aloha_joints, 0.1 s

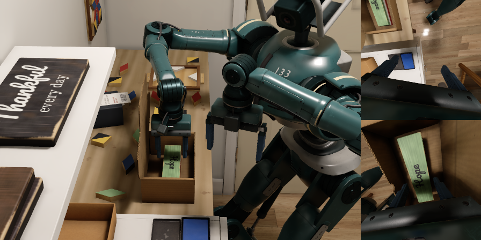R joints 99 19 -98 99 -82 84 14, 418 -22 80, -1 0 -100, 91 -42 -1, 64. L joints 130 58 -101 113 -62 102 -79, 368 249 251, 0 -1 -100, -71 71 0, 110. Torso joints 318. Base. Camera 905 1169 978, -34 -78 -52, -92 39 0
[2.262, 1.016, -1.768, 1.977, -1.080, 1.784, -1.377, 1.00, 1.727, 0.331, -1.708, 1.733, -1.426, 1.467, 0.249, 0.58, 0.318, 0.000, 0.000, 0.000]

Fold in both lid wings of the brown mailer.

[2.262, 1.016, -1.768, 1.977, -1.080, 1.784, -1.377, 1.00, 1.792, 0.360, -1.653, 1.755, -1.355, 1.535, 0.247, 0.58, 0.318, 0.000, 0.000, 0.000]
